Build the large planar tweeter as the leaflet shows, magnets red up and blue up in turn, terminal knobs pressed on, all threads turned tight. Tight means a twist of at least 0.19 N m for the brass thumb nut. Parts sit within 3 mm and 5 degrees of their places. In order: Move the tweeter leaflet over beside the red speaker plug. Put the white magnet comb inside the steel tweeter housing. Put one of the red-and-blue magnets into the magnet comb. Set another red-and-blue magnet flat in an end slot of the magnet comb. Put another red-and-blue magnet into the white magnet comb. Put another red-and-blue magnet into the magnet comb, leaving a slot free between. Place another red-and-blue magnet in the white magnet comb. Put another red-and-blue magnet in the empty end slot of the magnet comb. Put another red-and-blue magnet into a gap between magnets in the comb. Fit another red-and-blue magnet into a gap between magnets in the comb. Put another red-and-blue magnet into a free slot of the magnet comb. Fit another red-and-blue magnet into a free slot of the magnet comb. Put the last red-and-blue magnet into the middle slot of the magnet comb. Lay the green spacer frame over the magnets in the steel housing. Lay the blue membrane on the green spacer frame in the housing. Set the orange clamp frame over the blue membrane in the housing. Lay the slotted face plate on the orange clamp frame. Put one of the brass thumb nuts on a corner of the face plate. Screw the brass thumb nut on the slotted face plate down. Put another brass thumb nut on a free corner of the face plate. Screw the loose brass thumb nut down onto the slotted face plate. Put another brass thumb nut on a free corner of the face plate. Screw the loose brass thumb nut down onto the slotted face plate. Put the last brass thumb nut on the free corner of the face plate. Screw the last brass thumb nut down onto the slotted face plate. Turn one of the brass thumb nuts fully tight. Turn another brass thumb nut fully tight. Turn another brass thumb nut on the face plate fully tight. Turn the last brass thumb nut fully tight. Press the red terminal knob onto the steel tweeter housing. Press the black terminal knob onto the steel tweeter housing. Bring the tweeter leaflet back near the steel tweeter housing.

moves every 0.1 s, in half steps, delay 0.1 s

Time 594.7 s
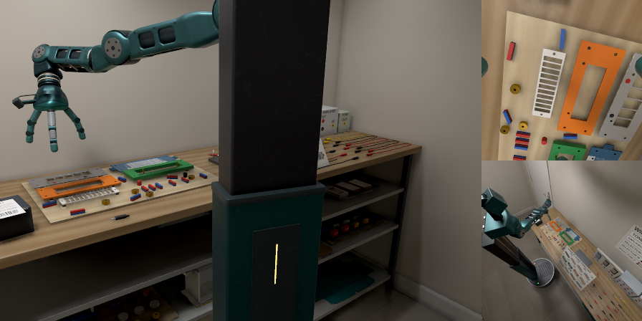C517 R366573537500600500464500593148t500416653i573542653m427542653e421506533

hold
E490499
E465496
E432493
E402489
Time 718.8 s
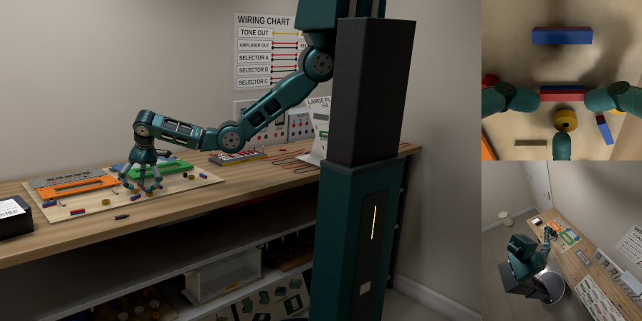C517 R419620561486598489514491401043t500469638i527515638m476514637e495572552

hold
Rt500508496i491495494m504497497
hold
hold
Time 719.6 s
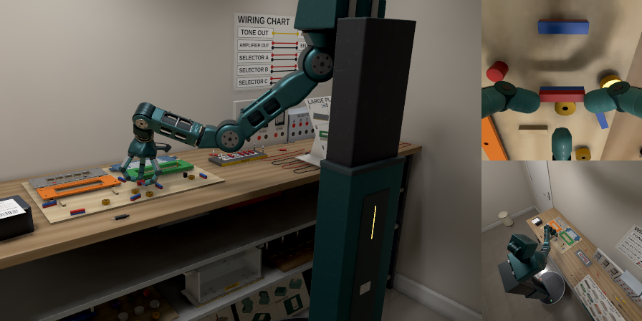C517 R419611560487599488522491403038t500469637i527515637m483510632e494571551

R488448455503430498500
R487476446501418497500
R487494446499416498500
R488498450498420501500
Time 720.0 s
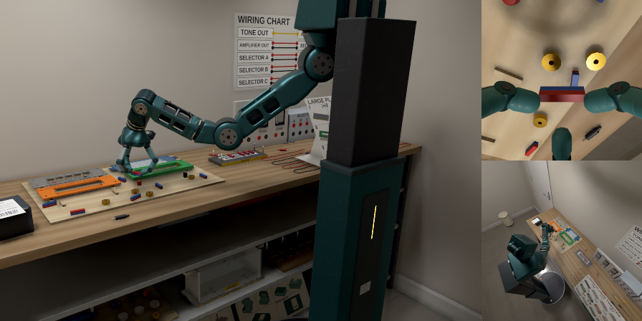C517 R417604549497599485571492430038t500469637i527515637m483510632e493569549

R492500460497436502500
R495500472496456501500
R497500485496478501500
R498500497498494501500
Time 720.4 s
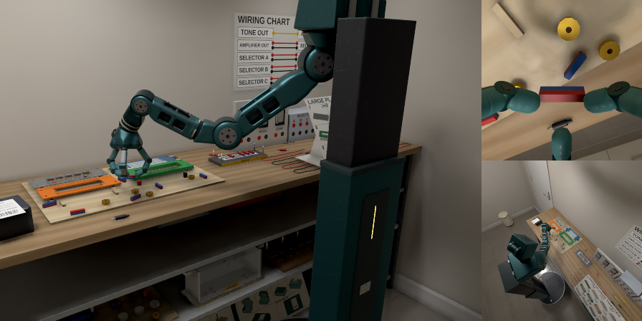C517 R415604542502599483591491459038t500469637i527515637m483510632e492568549

hold
hold
B500500499
B499500494
B499500485
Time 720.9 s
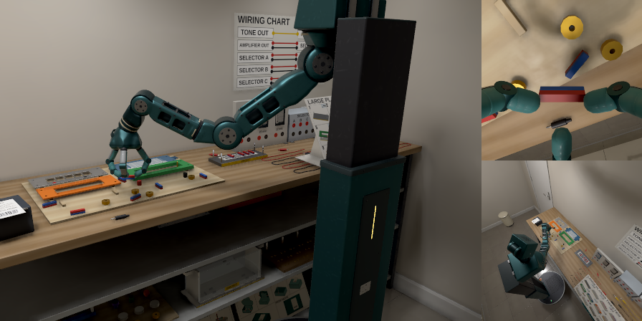C517 R415604542502599483591491459038t500469637i527515637m483510632e492568549

B498500474
B496500464
R502498503 B495500455
B495500446
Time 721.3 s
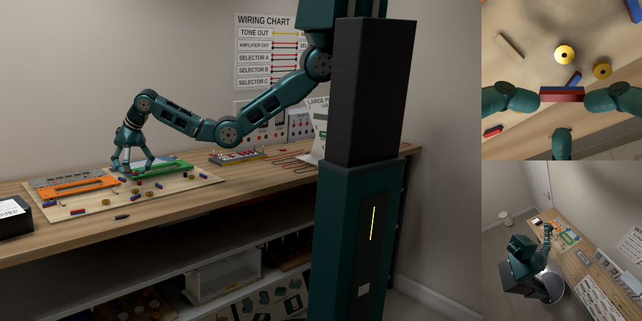C517 R417604555500599483587491451038t500469637i527515637m483510632e495568556

R501500502 B494500438
B493500432
B493500427
B493501423
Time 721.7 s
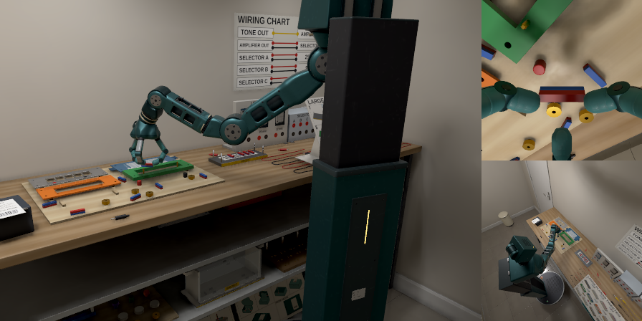C517 R424604582497598483576491436038t500469637i527515637m483510632e501569569

R502498501 B492501421
B492501421
B492501422
B492501424
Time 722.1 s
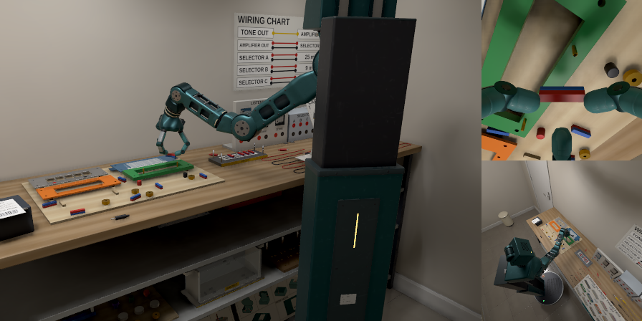C517 R441604613493598484558491419038t500469637i527515637m483510632e513569581

B493501427
B494500432
B494500438
R498500499 B494500446
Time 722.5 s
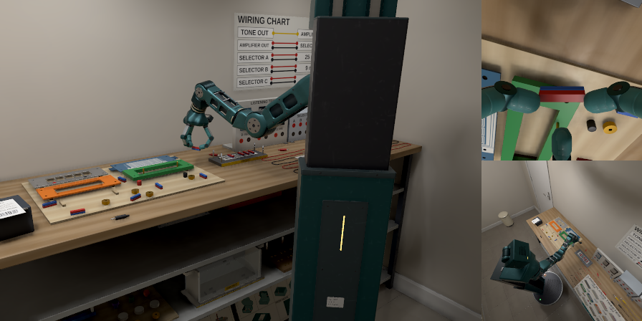C517 R462604636490598486540491409038t500469637i527515637m483510632e524569590

B495500454
B496500464
B498500473
R498500500 B499500484
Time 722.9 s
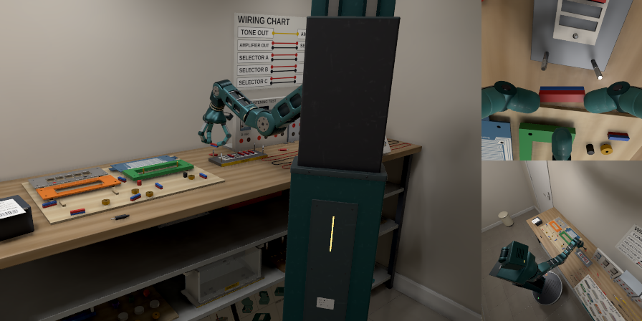C517 R476604647488598488528491404038t500469637i527515637m483510632e532568594

R498500498 B499500492
R498500498 B500500487
B500500470
R502500502 B500500454
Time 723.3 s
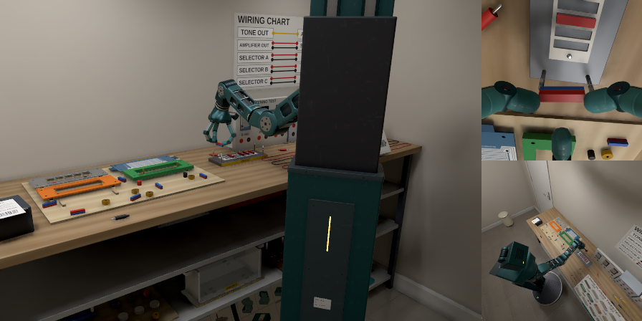C517 R481604651488599488523491403038t500469637i527515637m483510632e535568595

R506500504 B500500449
B500500455
B500500471
R496500496
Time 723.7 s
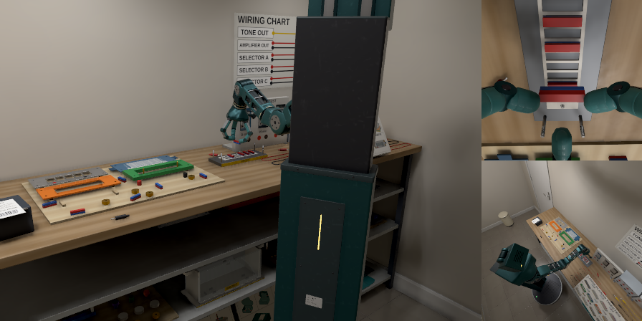C517 R500604663486598490509491401038t500469637i527515637m483510632e545568600

R494500497
hold
hold
hold
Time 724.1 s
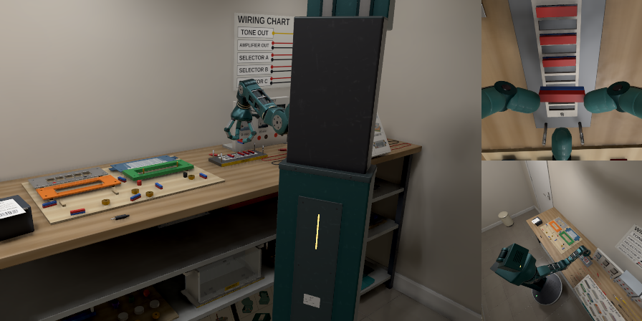C517 R500604663486599490509491401038t500469637i527515637m483510632e544568600

hold
hold
R487522491500498500500
R477544486502496500500
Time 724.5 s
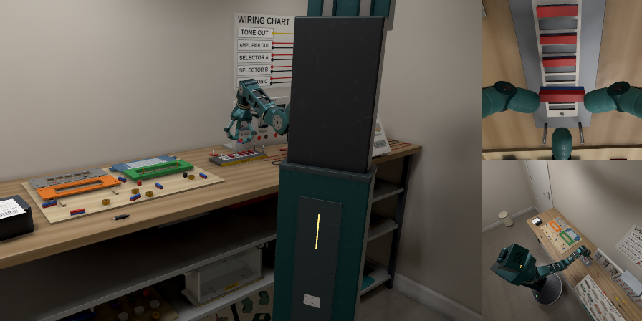C517 R500604663486598490509492401038t500469637i527515637m483510632e544569599

R476550484502496500500
R483542488
R491526493500498502500
hold
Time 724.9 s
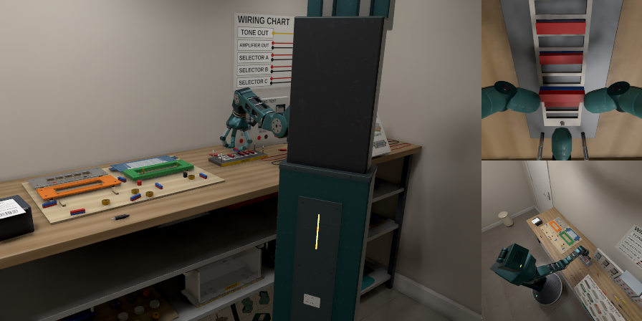C517 R495614660486599491512492401038t500469637i527515637m483510632e543571596

hold
hold
R500508500502500498500
R500514502502498496500
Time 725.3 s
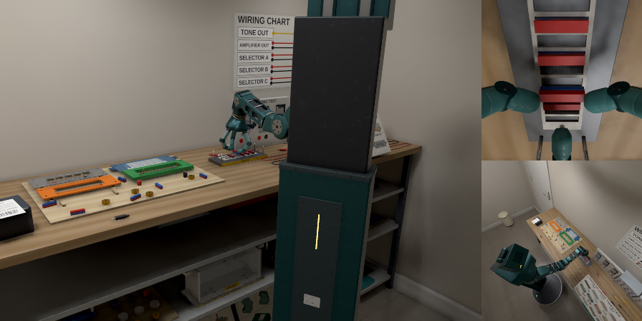C517 R496615660486599491512492401038t500469637i527515637m483510632e544572596

R500516500
R500512500
R500510500
hold
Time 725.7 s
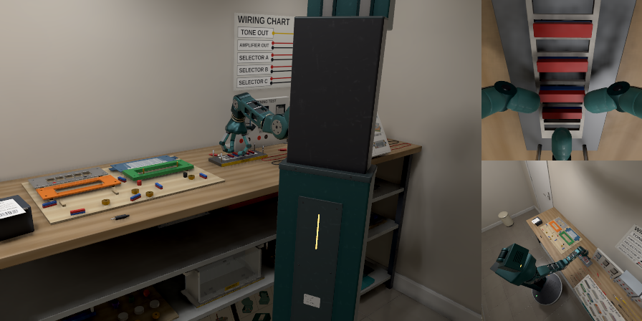C517 R496618660487599491513493401038t500469637i527515637m483510632e543572595

hold
hold
R502500500
R502504500t500506497i493496497
Rt500502499i498499499
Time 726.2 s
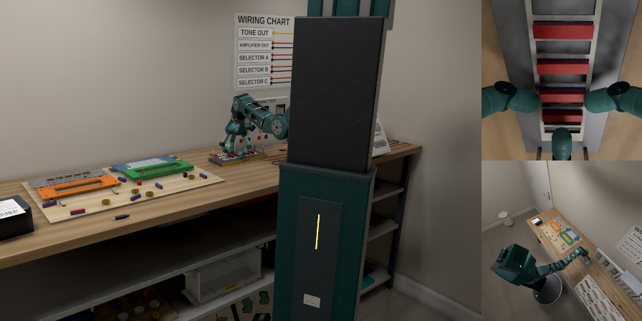C517 R496618660487599491513493401038t500469637i527515637m483510632e544572595

Rt500499501i501500500
Rt500498502i501501500m499501500
Rt500498503i502501501m498501500
Rt500497503i503502502m492505503
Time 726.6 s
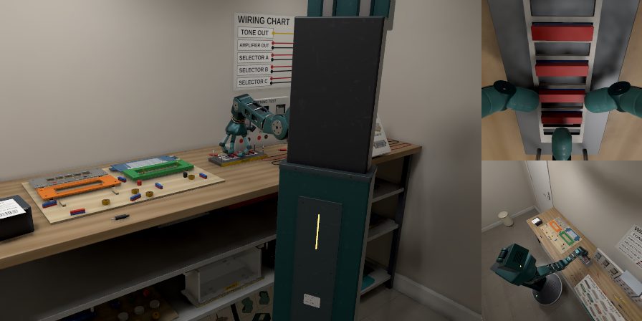C517 R496619660487599491513493401040t500468639i528516637m482511632e544572595

Rt500499500i502501502m490506506
hold
hold
Rt500499500m498501502
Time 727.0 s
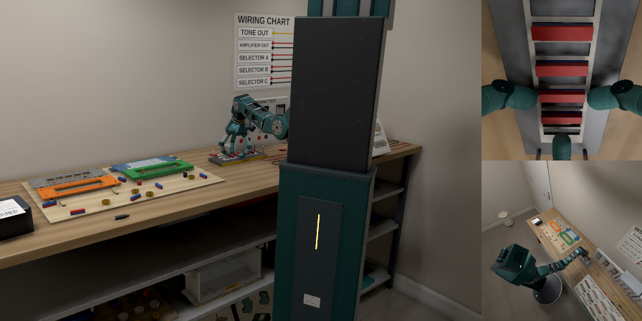C517 R496619660487599491513493401050t500467639i530517639m472516638e544572595

R500498500m498501501
R500490500
R500484500
R500488500
hold
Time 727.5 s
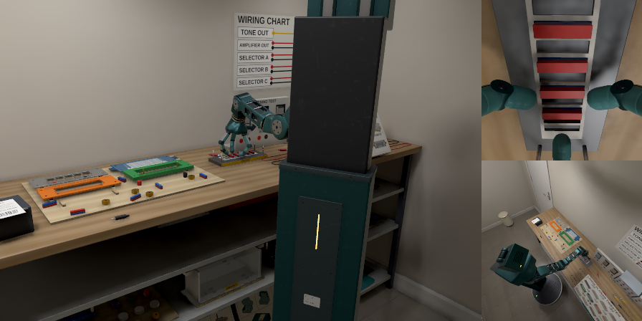C517 R496617660487599491513493401052t500466639i530517639m471517639e543572596

hold
hold
R495470494502506500500
R487444485502516500500
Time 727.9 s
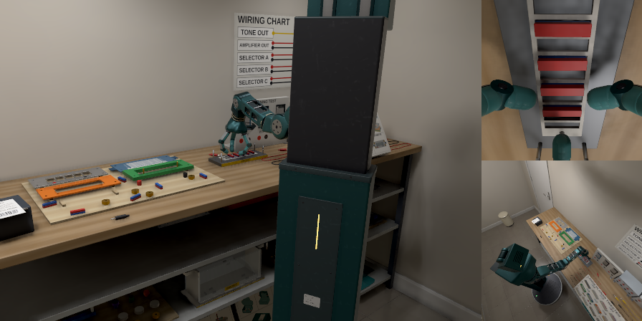C517 R495614660487599492511493401052t500466639i530517639m471517639e543572595

R460442457502542504500
R433458428503568508500
R420476411503584510500
R415492407501588512500
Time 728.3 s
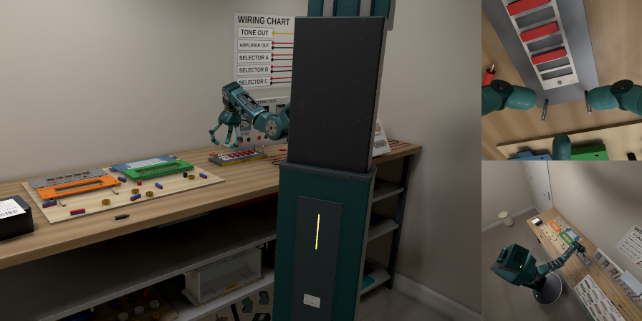C517 R483605647480598501467495406052t500466639i530517639m471517639e534571588

R415498409499588516500
R420500413498584518500
R435500430498568518500
R455500452497548514500
